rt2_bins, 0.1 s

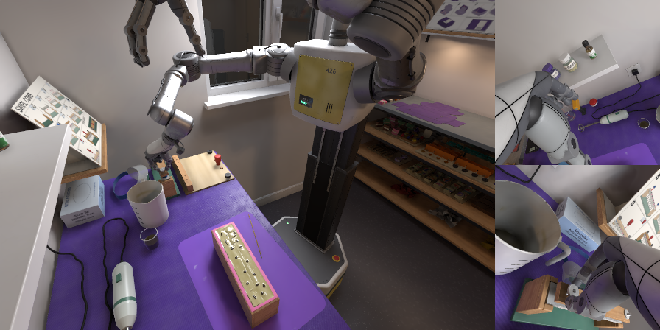R 652 -325 145, -14 -22 -96, 84 -54 0, 7, tips 16 34 134, 17 67 136, 7 48 72, -11 45 64. L 675 -7 606, 0 0 -100, -100 0 0, 104, tips 9 10 133, 25 -112 135, 6 -113 135, -11 -113 131. Base. Camera 893 461 687, -54 -61 -58, -74 67 -1

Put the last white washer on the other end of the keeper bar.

0 128 128 128 128 128 128 255 128 128 128 128 128 128 128 128 128 128 128 128 128 128 128 128 128 128 0 128 128 128 128 128 128 128 128 128 128 128 128 128 128 128
